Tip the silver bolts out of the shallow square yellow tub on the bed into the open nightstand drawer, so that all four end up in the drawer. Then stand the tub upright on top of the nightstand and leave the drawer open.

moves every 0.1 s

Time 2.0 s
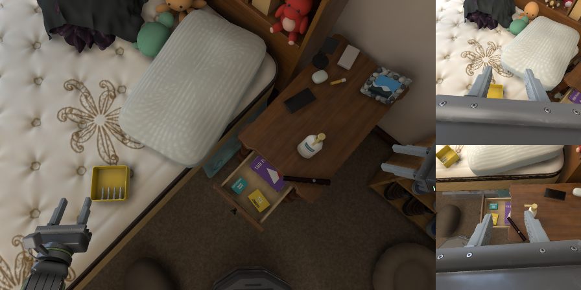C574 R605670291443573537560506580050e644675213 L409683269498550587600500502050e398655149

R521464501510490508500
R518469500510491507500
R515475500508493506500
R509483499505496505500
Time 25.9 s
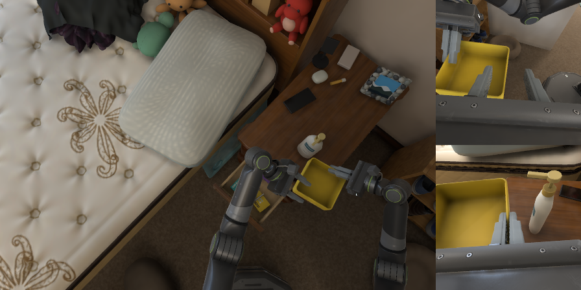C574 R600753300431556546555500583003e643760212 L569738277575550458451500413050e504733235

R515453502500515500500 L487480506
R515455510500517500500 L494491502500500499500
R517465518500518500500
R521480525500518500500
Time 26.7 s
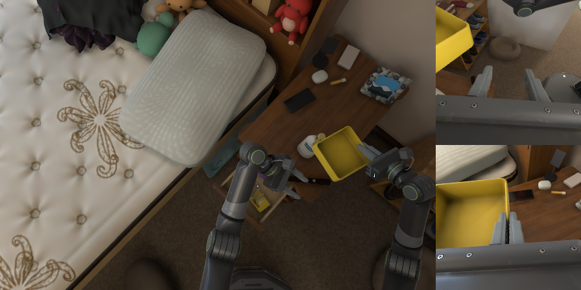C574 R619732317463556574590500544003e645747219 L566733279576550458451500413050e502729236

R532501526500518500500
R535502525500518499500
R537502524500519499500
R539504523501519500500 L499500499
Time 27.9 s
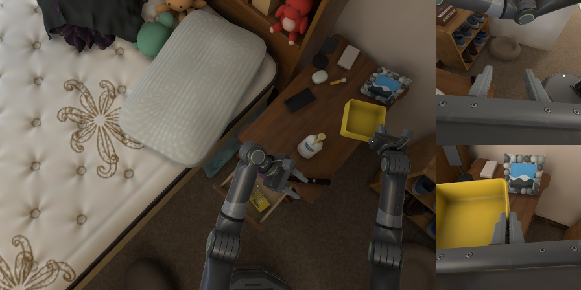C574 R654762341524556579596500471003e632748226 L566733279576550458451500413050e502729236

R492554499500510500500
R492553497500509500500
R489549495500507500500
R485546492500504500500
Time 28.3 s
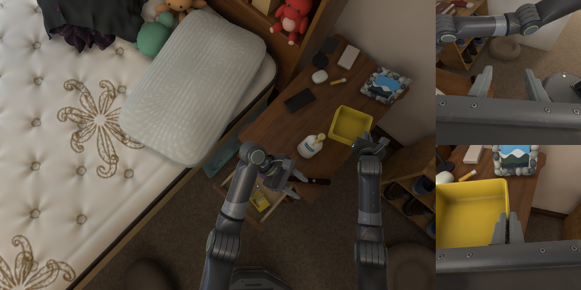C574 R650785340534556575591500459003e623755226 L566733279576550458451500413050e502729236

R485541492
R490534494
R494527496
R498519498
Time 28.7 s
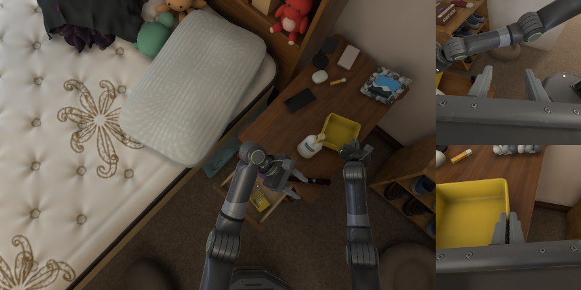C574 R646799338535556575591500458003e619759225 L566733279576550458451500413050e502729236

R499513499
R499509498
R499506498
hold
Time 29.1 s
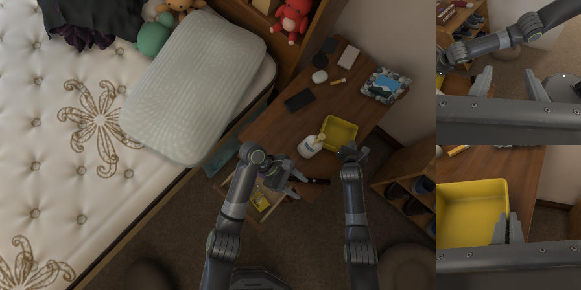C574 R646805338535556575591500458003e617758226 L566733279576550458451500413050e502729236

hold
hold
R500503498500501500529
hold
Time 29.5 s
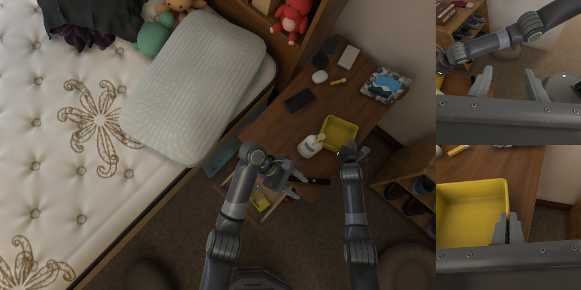C574 R646805338535556575590500457003e617758226 L566733279576550458451500413050e502729236

R500503498500500500500
hold
hold
hold
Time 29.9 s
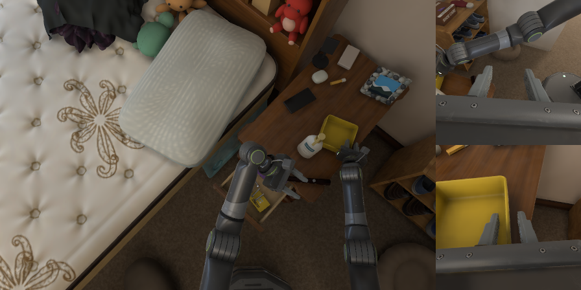C574 R646806338535556575590500457032e617758226 L566733279576550458451500413050e502729236

R499498499
hold
R499492497
R497480494
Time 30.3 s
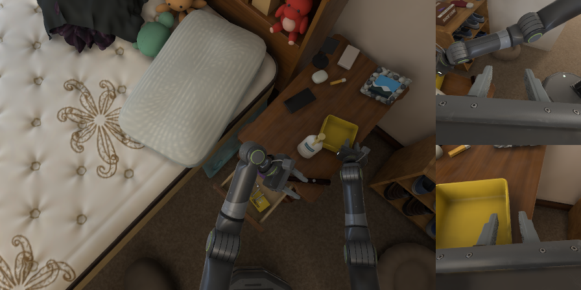C574 R645803337535556575590500457032e618759225 L566733279576550458451500413050e502729236

R495470489500500500521
R493463485
R491461481500500500540
R490461479500500500540
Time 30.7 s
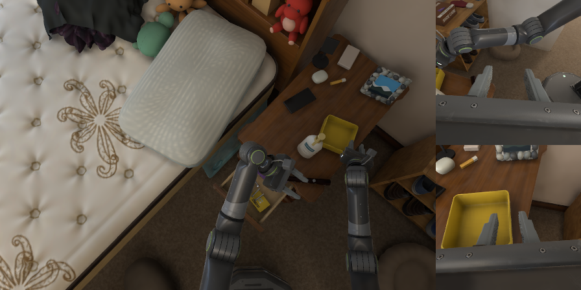C574 R642789331535556575591500457032e622767218 L566733279576550458451500413050e502729236

R491465479500500500540
R491471481500500500540
R494481486500500499540
R497491493500500499540
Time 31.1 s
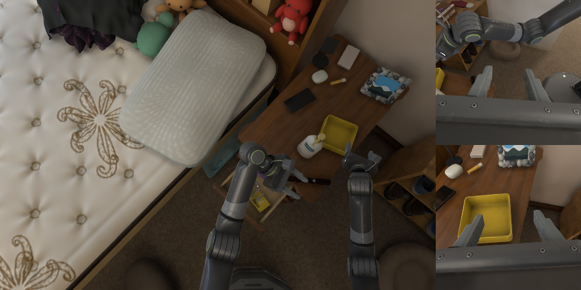C574 R639776324535556575591500458079e624770214 L566733279576550458451500413050e502729236

R499499498500501500531
hold
hold
hold
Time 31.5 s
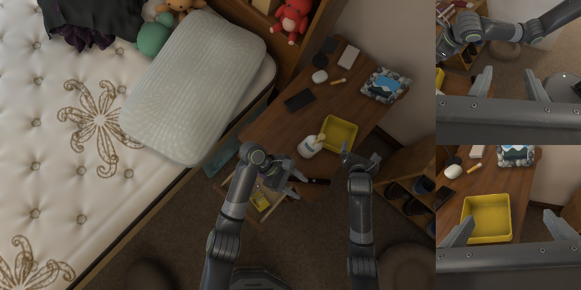C574 R639776323536556575590500457110e623770214 L566733279576550458451500413050e502729236

hold
hold
hold
R500500499
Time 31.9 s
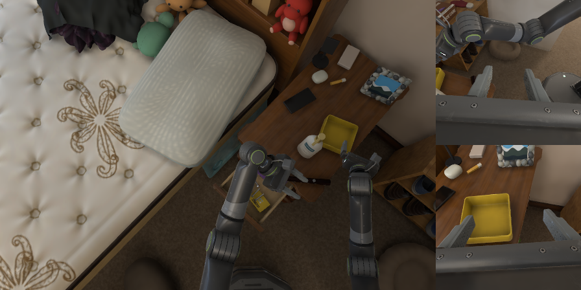C574 R639776323536556575590500457110e623770214 L566733279576550458451500413050e502729236

hold
hold
hold
hold
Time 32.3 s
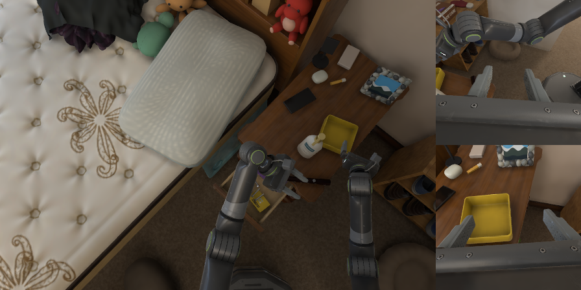C574 R639776323536556575590500457110e623770214 L566733279576550458451500413050e502729236

done
